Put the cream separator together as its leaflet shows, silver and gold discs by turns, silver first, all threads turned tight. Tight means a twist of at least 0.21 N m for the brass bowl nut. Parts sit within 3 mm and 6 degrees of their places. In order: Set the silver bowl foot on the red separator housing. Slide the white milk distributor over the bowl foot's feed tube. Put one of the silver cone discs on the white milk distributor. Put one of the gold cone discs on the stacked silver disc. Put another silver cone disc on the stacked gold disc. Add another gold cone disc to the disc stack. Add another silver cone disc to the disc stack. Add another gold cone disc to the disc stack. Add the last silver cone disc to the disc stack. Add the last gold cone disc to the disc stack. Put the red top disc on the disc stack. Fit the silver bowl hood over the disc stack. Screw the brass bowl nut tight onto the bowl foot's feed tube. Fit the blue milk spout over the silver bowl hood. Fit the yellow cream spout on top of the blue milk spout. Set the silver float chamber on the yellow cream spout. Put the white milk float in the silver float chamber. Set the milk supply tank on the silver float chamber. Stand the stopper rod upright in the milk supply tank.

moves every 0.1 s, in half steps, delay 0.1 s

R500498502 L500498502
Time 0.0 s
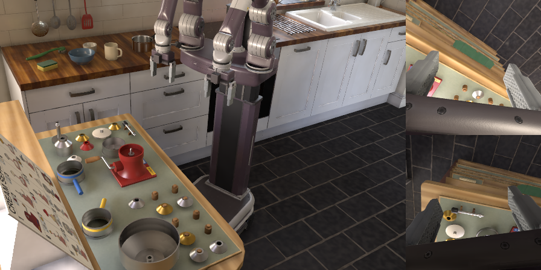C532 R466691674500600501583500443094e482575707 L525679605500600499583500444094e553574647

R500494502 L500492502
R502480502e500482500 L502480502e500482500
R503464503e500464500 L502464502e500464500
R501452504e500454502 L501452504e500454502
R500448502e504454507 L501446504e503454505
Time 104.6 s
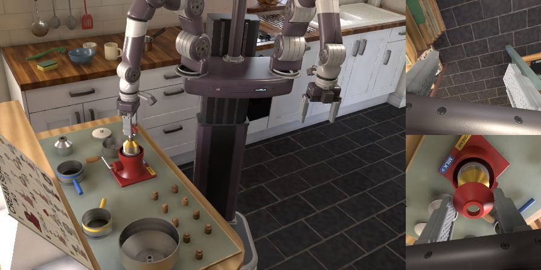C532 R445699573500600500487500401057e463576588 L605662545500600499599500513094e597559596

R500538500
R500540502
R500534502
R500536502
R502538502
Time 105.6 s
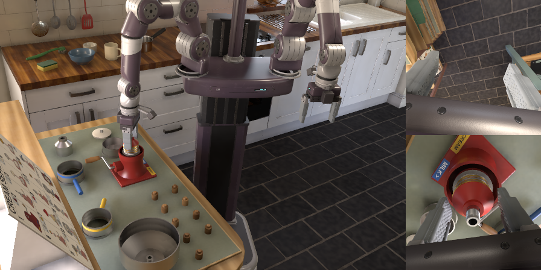C532 R445713573500600500487500401067e457588583 L605662545500600499599500513094e597559596

hold
hold
R500484502
R500466502
R499436504
R490412508500500500518
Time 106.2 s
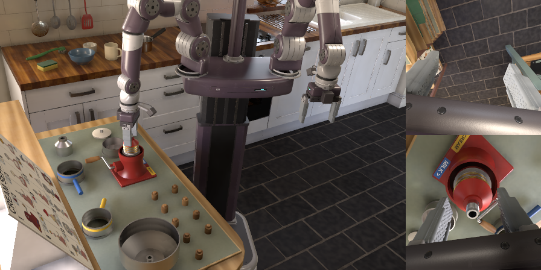C532 R445708572500600500487500401066e458585584 L605662545500600499599500513094e597559596

R454420522
R414446535
R391480544
R381506546502500500500
R381524546
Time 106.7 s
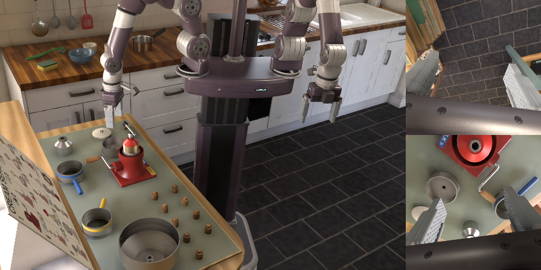C532 R427695580501600499487499401084e457575595 L605662545500600499599500513094e597559596

R385536545
R389544545
R391550544
R395556543
R400562540
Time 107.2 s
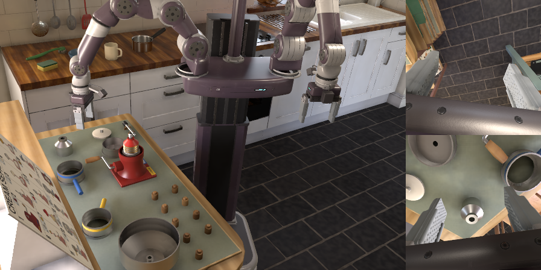C532 R396706591501600499486499401084e438590602 L605662545500600499599500513094e597559596

R410560538
R423556533
R442544525
R459532517
R480516511
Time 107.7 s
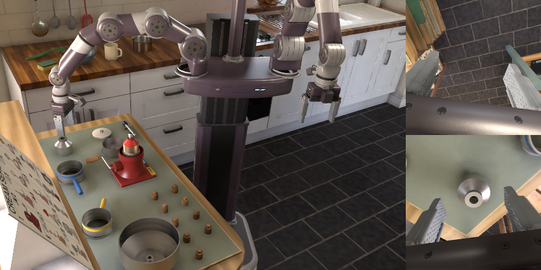C532 R375720599501600499486500401084e425613607 L605662545500600499599500513094e598559596

hold
R500500502
hold
R500502502
R492522502
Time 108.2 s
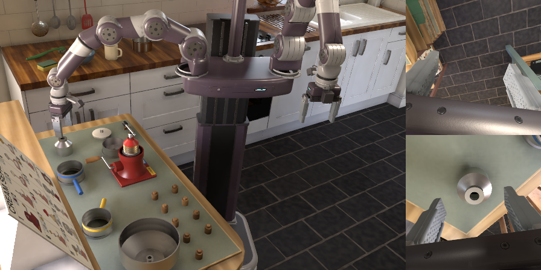C532 R374722599500600499487500401084e424616607 L605662545500600499599500513094e598559596

R484546503502500502500
R486556503
R492552502
R498546502
R502544502
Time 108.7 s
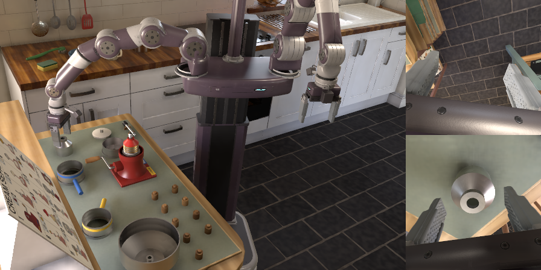C532 R371734600500600501487501401084e422629607 L604662545500600499599500513094e597559596

R502542502
R500536502
R502522502
hold
hold
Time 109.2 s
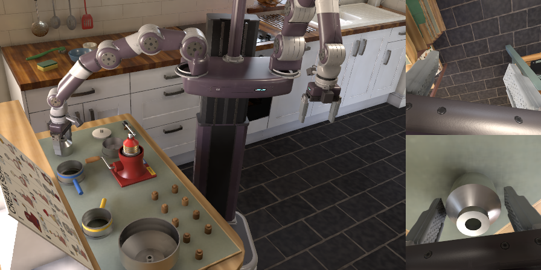C532 R371743600500600501487501401084e422639607 L605662545500600499599500513094e598559596

R502496502498500500476
hold
R500498502500500500500
hold
R502498500
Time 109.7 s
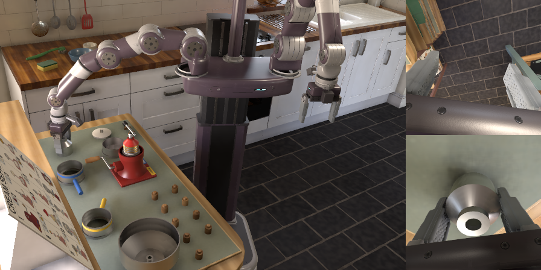C532 R371743600500600500487500401067e422639608 L605662545500600499599500513094e598559596

hold
R502498502500500500490
R502498502
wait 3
R502484502
R504466501
R508430498
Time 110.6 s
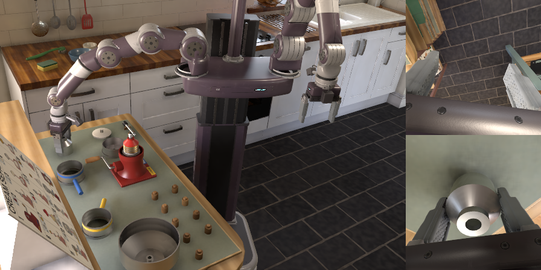C532 R371741600500600500487500401067e422638608 L605662545500600499599500513094e598559596

R519404494
R544390484
R573394476
R592402470
R603412465
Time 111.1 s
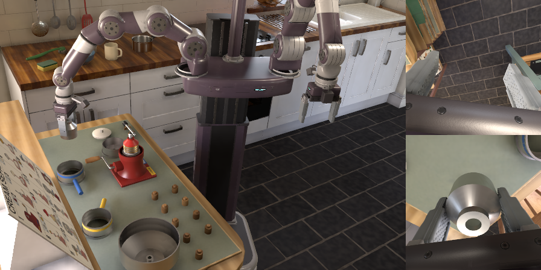C532 R381717596499600500487500401067e426610605 L605662545500600499599500513094e598559596

R608424462
R612436461
R616444460
R620452458
R624462457
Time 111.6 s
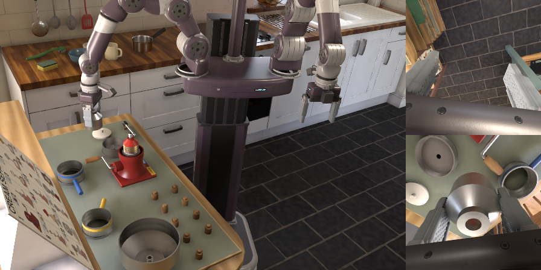C532 R410699585499600501487500401067e444584599 L605662545500600499599500513094e597559596

R624472459
R616482460
R605492465
R582498472
R557500481
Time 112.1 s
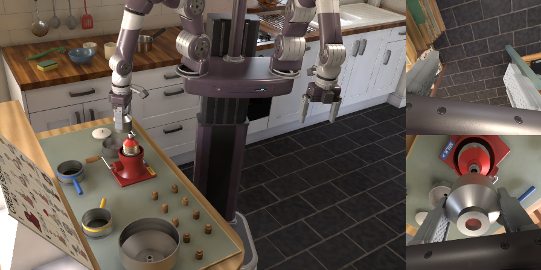C532 R440694575499600501487501401067e463573593 L605662545500600499599500513094e597559596

R531500491
hold
hold
hold
R500530502498500500500
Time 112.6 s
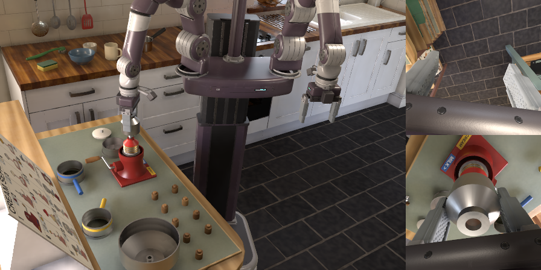C532 R445694573500600501487501401067e466573591 L605662545500600499599500513094e597559596

R500564502
R498578502
R498574502
R500554502
R502530502
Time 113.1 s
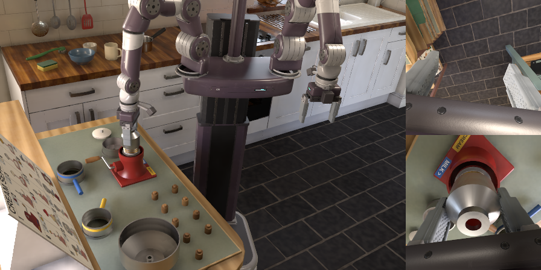C532 R445711573500600500487500401067e459584585 L605662545500600499599500513094e597559596

R503510503
hold
hold
hold
hold
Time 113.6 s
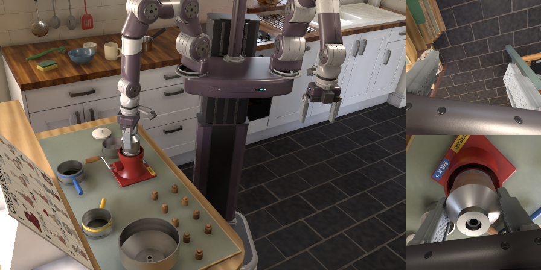C532 R445713573500600500487500401067e457588583 L605662545500600499599500513094e597559596

hold
hold
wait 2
R501510504
R501520504
R500516502
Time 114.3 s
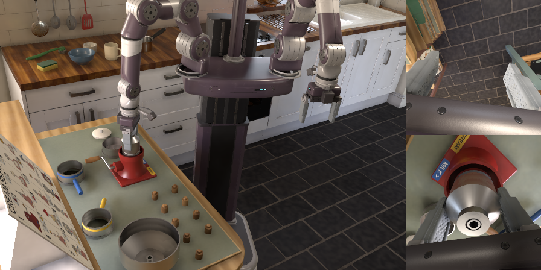C532 R445715573500600500487500401067e456589583 L605662545500600499599500513094e597559596

R500508502498500500513
hold
hold
hold
hold
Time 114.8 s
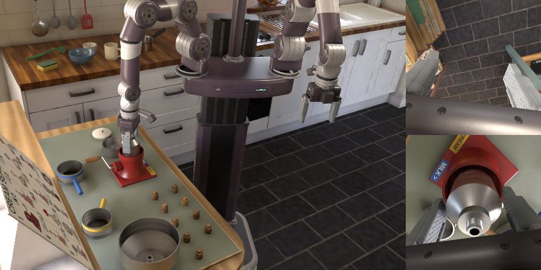C532 R445717573500600499487499401080e455591582 L605662545500600499599500513094e597559596

hold
R500484502
R500466502
R502434502
R504406499500496500466
R508394482502480500500
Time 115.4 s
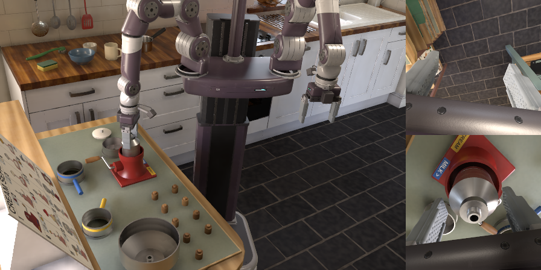C532 R445710573500600499487499401080e458585585 L605662545500600499599500513094e597559596

R513400456502460500500
R519436420502440500500
R526480392500426500500
R525518382500416500500
R526540384500408498500
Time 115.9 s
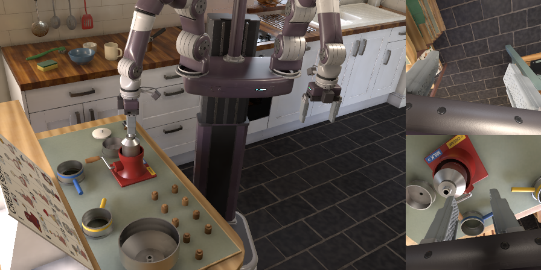C532 R449691557499600500528500404046e470573584 L605662545500600499599500513094e597559596

R526554392500402498500
R525562398498400500500
R524570405498402500500
R525576407498402500500
R523582409498408500500
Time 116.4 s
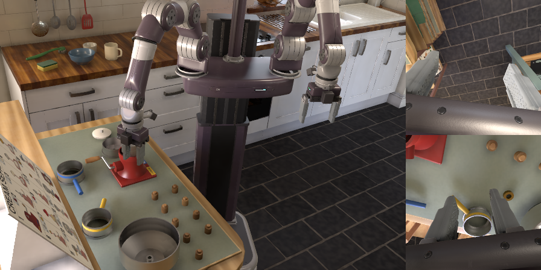C532 R454705529500600501592500460046e471590563 L605662545500600499599500513094e597558596

R522584411498416500500
R520580422498430500500
R518572433496446501500
R516558450496464501500
R511542465496478501500
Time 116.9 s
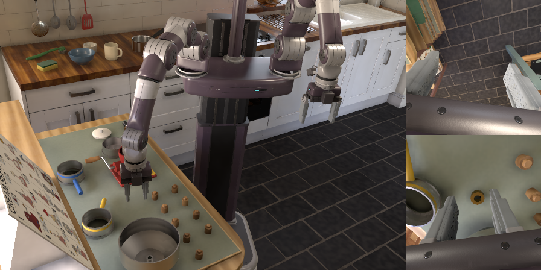C532 R459727506500600501596500528046e474616549 L605662545500600499599500513094e597558597

R506520482
R503506495498496500500
hold
hold
R507534492
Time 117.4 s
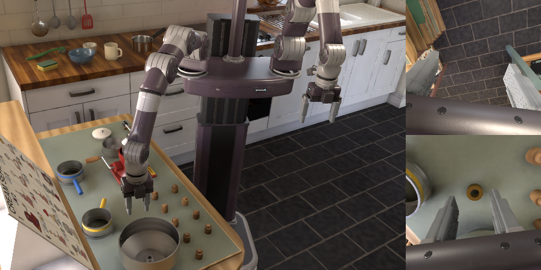C532 R461732501500600500592500538046e475623546 L605662545500600499599500513094e597558597

R509568484
R507574486
R505558493
R502532500
R500510502
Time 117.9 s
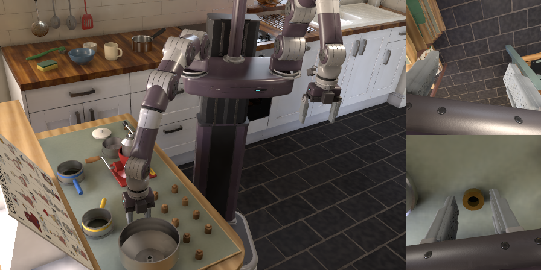C532 R462746498500600500592500538046e476639545 L605662545500600499599500513094e597558597

hold
R502498502500500500480
hold
hold
R500498502
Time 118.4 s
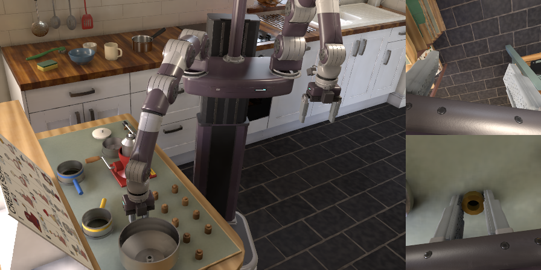C532 R462748498500600500592500538031e476641546 L605662545500600499599500513094e597558597

hold
R500498502498500500493
R500498502498500500504
hold
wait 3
R501484504
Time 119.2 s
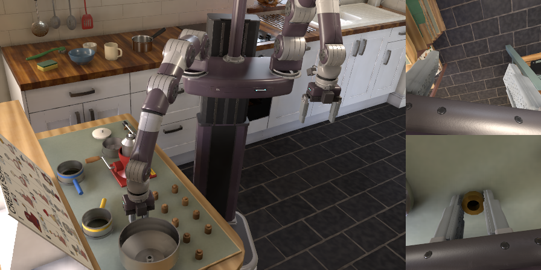C532 R462748498500600499592501538031e476641546 L605662545500600499599500513094e597558597

R501466504
R499432506500496500500
R497402515502486500500
R492390541502468500500
R487394570502452500500
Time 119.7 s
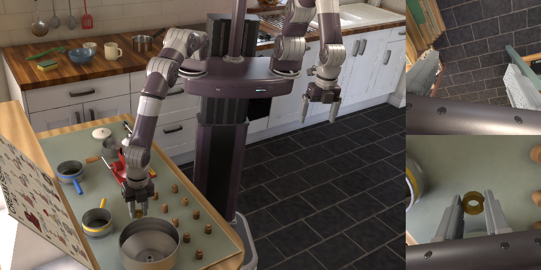C532 R461732500500600499589501545031e476627546 L605662545500600499599500513094e597558597

R481406592502438500500
R478418605502428502500
R477430611502420502500
R476438616502414502500
R475446620504414501500
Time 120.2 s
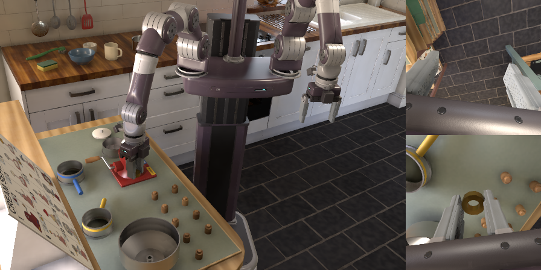C532 R456710526500600498545502589031e472596559 L605662545500600499599500513094e597558597

R473452622504414501500
R472460627502420502500
R472468627502428502500
R474478616502442502500
R479488601502456502500
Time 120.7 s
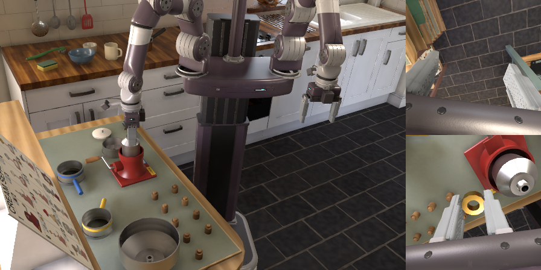C532 R449700558500600499475501597031e467579579 L605662545500600499599500513094e597559596

R484496579502470502500
R490500555502482500500
R494502530502492500500
R498500511
hold
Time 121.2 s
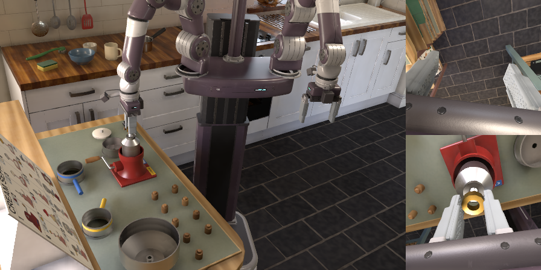C532 R445699573500600499457501590031e464576589 L605662545500600499599500513094e597559596

hold
R500504502
R498512500
R498518500
R500518502
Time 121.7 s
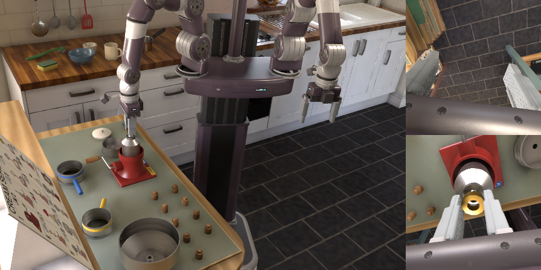C532 R445701573500600500457500590031e463577588 L605662545500600499599500513094e597559596

R500510502
R500502502
hold
hold
R500500502500500502490
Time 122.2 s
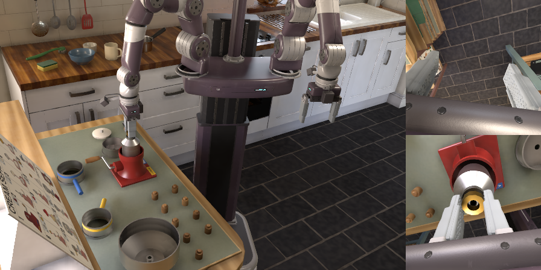C532 R445703573500600499457501590031e461580587 L605662545500600499599500513094e597559596

hold
R500502502500508500500
R500502502500548500500
R500502502500592500500
R502502502500612500500
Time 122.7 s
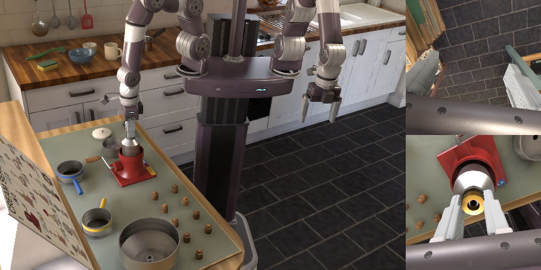C532 R445703573500600500479500598030e461580587 L605662545500600499599500513094e597559596

R502502502500618498500
R500502502500618498500
R500502502500618498500
R502502500500620500500
R502502500498620500500
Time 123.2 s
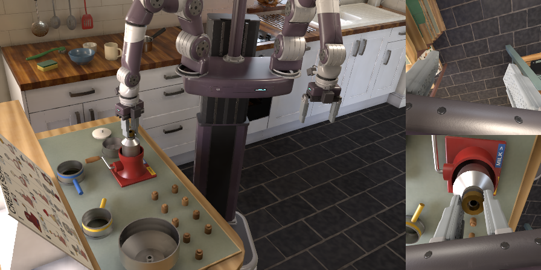C532 R445703573500600500576500565030e461580587 L605662545500600499599500513094e597559596

R500502500498618500500
R500502500498618498500
R500502500498618498500
R500502500500618500500e503504503 Le500500498
R500502500500618500500
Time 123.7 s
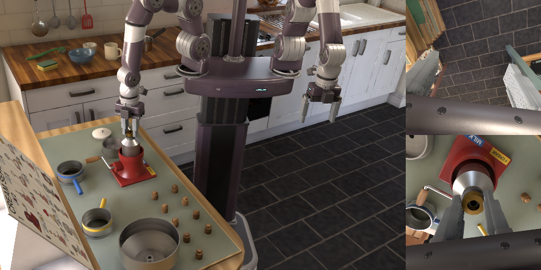C532 R445703573500600500593500462030e461580587 L605662545500600499599500513094e597559596

R500502500498618500500
R500502500498620500500
R500502500498620498500
R500502500498618498500
R500502500498618500500
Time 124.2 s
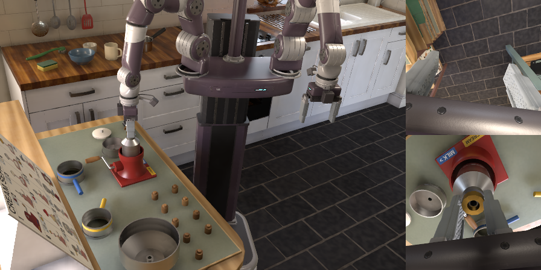C532 R445704573500600500510500400030e462580587 L605662545500600499599500513094e597558596

R500502500498618500500
R500502502498618500500
R500502502498618498500
R500502500498618498500
R500502500500620500500
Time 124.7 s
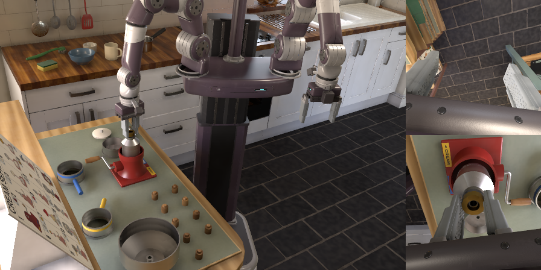C532 R445704573500600500417500445030e461580587 L605662545500600499599500513094e597558596

R500502502500618500500
R500500502498618500500
R500500502498612500500
R500500502500580500500
R500502502500546500512
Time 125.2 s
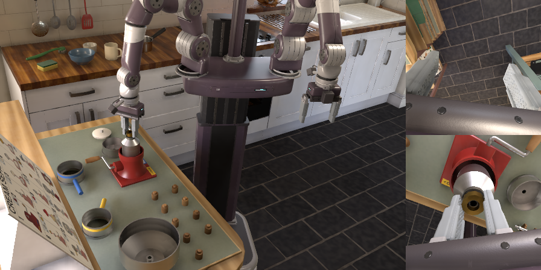C532 R445704573500600500410500544030e461580587 L605662545500600499599500513094e597558596

R500502502500520500500
hold
R500498502500502500500
hold
hold
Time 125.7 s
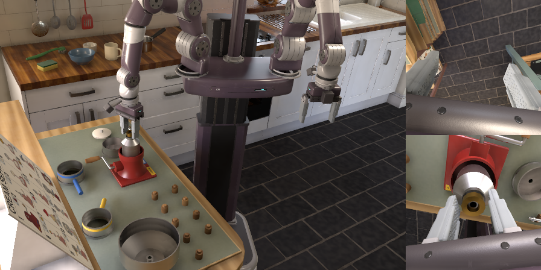C532 R445704572500600500418500557042e461580586 L605662545500600499599500513094e597558596

R503498503
hold
hold
R500498502500450500500
R500498502500400502500
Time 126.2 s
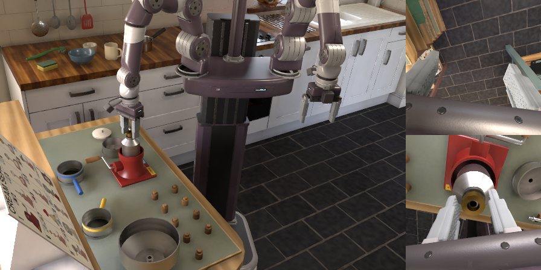C532 R445704573500600500415500553042e461580587 L605662545500600499599500513094e597558596

R500498502500380502500
R502498502500380500500
R502498502500380500500
R503498503500378500500
R501498504500378500500
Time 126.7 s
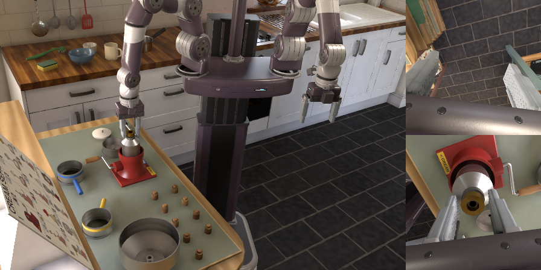C532 R445704572500600500414500448042e461580586 L605662545500600499599500513094e597558596

R500498502500380500500
R500498502500380502500
R502498502500378502500
R502498502502378500500
R500498502502380500500
